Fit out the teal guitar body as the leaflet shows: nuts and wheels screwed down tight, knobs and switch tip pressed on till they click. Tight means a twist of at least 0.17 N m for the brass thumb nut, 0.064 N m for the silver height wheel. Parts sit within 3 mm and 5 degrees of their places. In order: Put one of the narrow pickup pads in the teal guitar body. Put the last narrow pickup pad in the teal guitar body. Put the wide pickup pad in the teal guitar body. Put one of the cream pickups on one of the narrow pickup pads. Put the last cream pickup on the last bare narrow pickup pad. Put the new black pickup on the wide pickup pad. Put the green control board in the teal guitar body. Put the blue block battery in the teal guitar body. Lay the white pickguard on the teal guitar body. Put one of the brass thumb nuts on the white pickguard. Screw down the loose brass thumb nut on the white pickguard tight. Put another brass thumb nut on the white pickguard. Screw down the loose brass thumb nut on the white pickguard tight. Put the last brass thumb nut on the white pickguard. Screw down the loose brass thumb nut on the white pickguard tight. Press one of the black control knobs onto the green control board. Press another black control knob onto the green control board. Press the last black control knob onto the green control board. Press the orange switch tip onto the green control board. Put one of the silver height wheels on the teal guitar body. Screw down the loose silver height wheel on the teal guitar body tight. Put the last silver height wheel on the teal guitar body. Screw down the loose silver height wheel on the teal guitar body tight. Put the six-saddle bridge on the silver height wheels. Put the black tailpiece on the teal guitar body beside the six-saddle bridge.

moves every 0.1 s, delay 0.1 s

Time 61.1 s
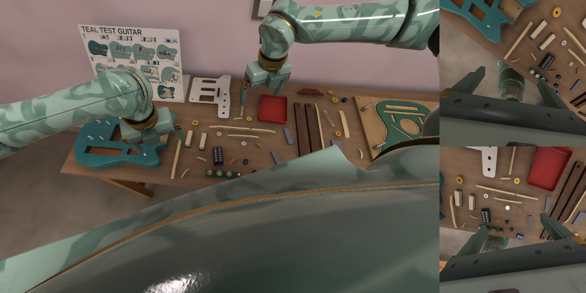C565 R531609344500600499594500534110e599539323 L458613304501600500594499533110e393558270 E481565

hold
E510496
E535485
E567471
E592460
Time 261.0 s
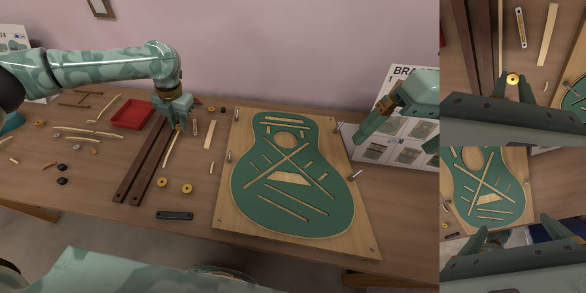C553 R579562300500600499599500484110e630522252 L465601348501600500596499472024e405538309 E510552

L469497499499469500500
L470498499500469500500
L470500499500469500500
L471500499500469500500
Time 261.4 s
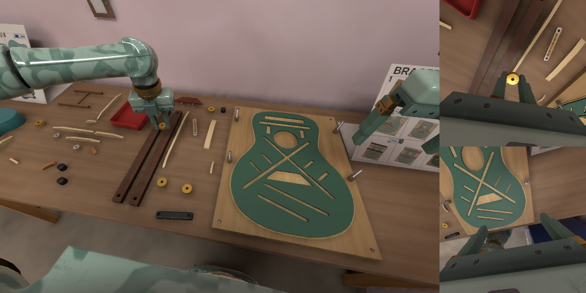C553 R579562300500600499599500484110e630522252 L453600348500600500599500513024e396535304 E510552

L470499499500469500500
L470499499500469500500
L470500499499469500500
L468500500499469500500
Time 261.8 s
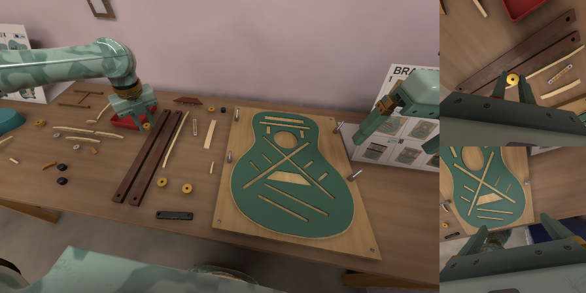C553 R579562300500600499599500484110e630522252 L439601348501600500579499561024e388534298 E510552

L468500500500470500500
L466500499500470501500
L467499499500472501500
L471499499500478500500
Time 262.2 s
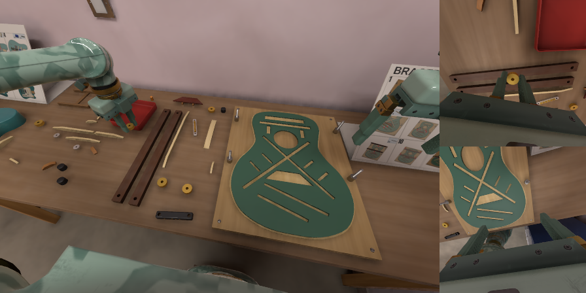C553 R579562300500600499599500484110e631522252 L425601348500600500544500590024e382533291 E510552

L478500499500486500500
L488500500
L496499500
L500499500500500500500
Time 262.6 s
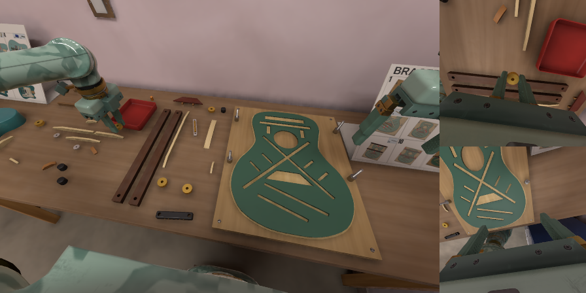C553 R579562300500600499599500484110e631522252 L417601347501600500528500596024e378533287 E510552

hold
hold
B499502500
B498505500
B498509500
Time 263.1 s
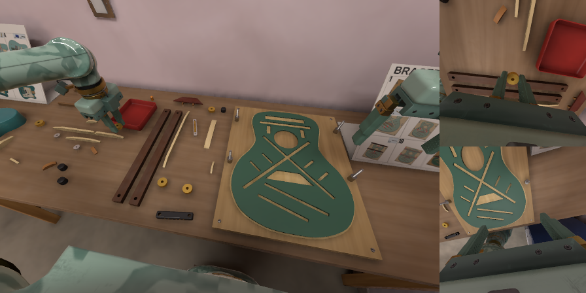C553 R579562300500600499599500484110e630522252 L417601347500600500528500596024e378533287 E510552

B497514500
B495518500
B494522500
B493525499
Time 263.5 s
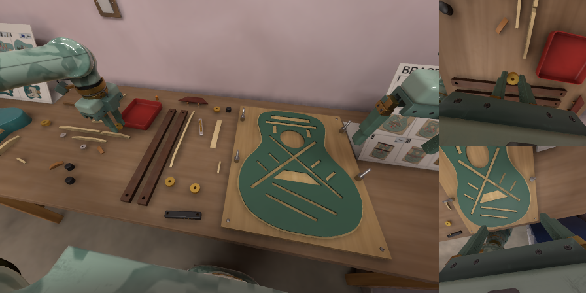C553 R579562300500600499599500484110e632522252 L417601347500600500528500596024e379533287 E510552

B492528499
B491532500
B490536500
B490539500
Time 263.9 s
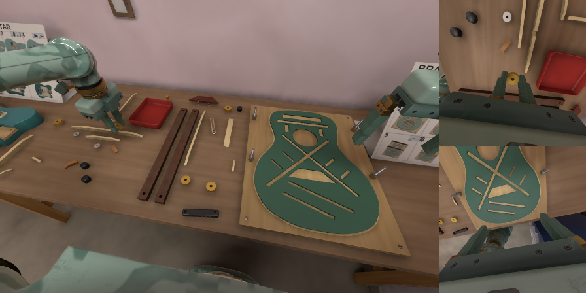C553 R579562300499600499599500484110e632522252 L417601347500600500528500596024e380533287 E510552

B489541500
B488543499
L500499499 B487546499
B487549500
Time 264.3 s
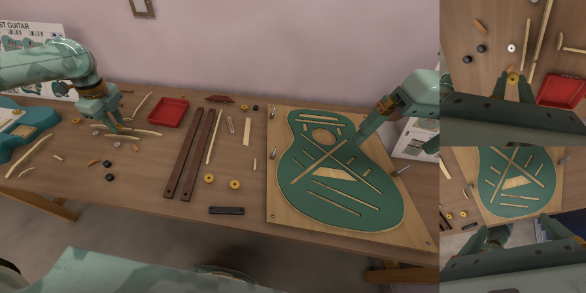C553 R579562300500600499599500484110e633522252 L417601347500600500528500596024e381533287 E510552

B487549500
B486551499
B486552499
B485553500
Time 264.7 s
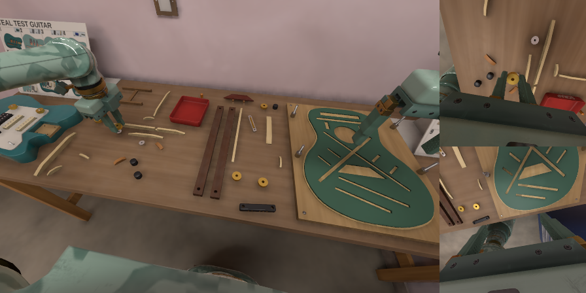C553 R579562300500600499599500484110e633522252 L417601347500600500528500596024e381533287 E510552

B485553500
B485554499
B486553499
B486553500
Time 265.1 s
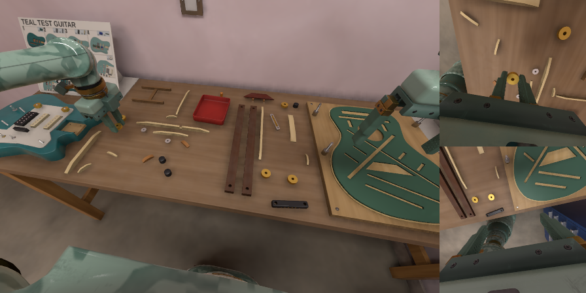C553 R579562300500600499599500484110e634522252 L417601347501600500528500596024e381533287 E510552

B486552500
B486551499
B486549499
B487547500
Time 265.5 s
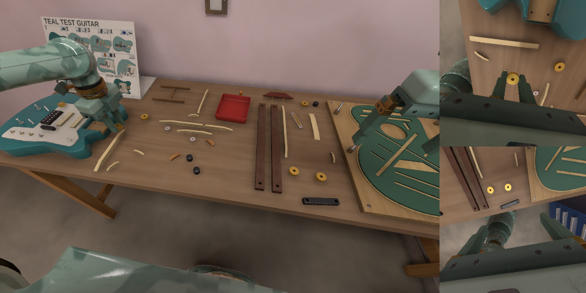C553 R579562300500600499599500484110e633522252 L417601347501600500528500596024e381533287 E510552

B488545500
B488544499
B489541499
B490538500
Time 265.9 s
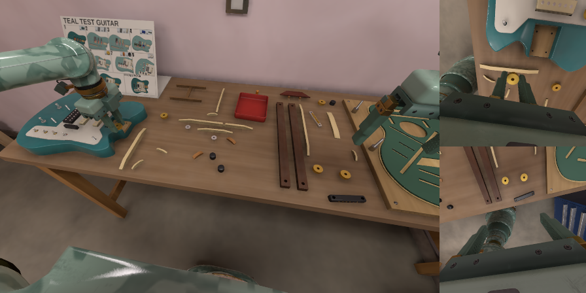C553 R579562300500600499599500484110e633522252 L417601347501600500528500596024e381533287 E510552

B490535500
B491532500
B492528500
B493524500
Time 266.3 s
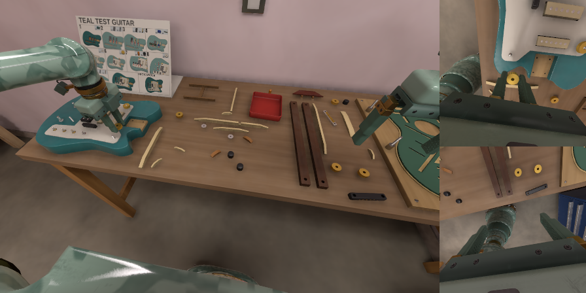C553 R579562300500600499599500484110e631522252 L417601347501600500528500596024e378533287 E510552

B494521500
B496517499
B497513500
B498509500
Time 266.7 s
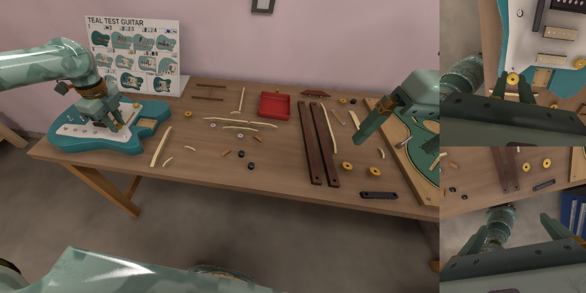C553 R579562300500600499599500484110e632522252 L417601347501600500528500596024e379533287 E510552

hold
hold
hold
hold
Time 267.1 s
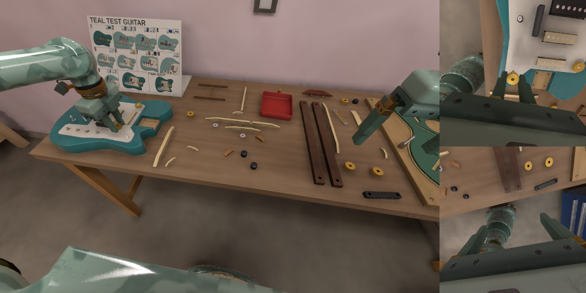C553 R579562300500600499599500484110e630522252 L417601347501600500528500596024e378533287 E510552

hold
L498507500
L497514501500499501500
L498511501
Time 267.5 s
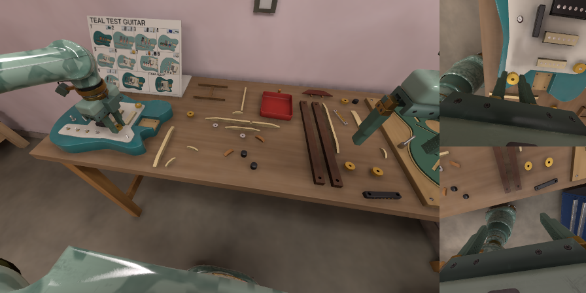C553 R579562300500600499599500484110e631522252 L417602348501600500528500596024e378534287 E510552

hold
hold
hold
L501500499
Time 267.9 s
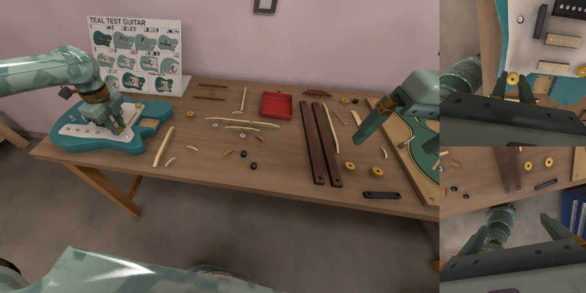C553 R579562300500600499599500484110e631522252 L416605348500600500527500596024e379535287 E510552

L503500499
L505500498
L506500498
L506500498
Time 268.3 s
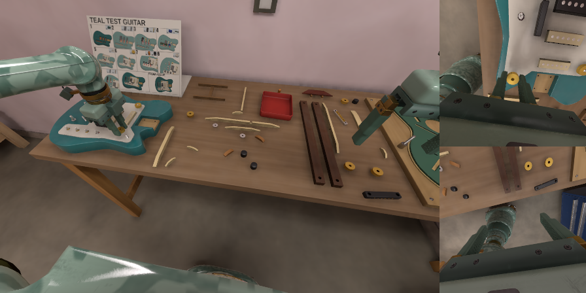C553 R579562300500600499599500484110e631522252 L418605347500600500527500596024e379535287 E510552

L505500498500500499500
L503501499
L501503499
L500505499
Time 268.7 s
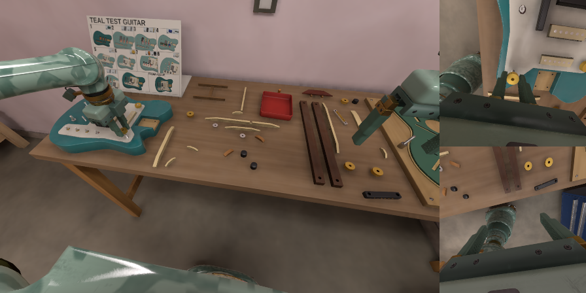C553 R579562300500600499599500484110e630522252 L419605347501600500527500596024e379535288 E510552

L500505500
L500504500
L500504500
L500505499
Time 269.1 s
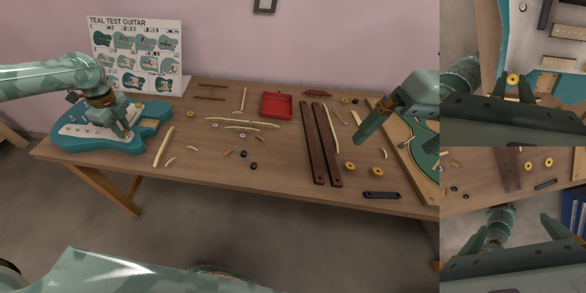C553 R579562300500600499599500484110e630522252 L420608347501600500527500596024e380536288 E510552

L500505499
L500505500
L500504500
L500503500
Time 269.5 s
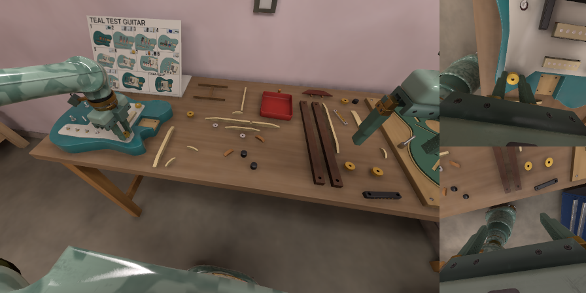C553 R579562300500600499599500484110e631522252 L420610347501600500527500596024e380537289 E510552

hold
hold
L501500499501525500500
L501500499501550500500
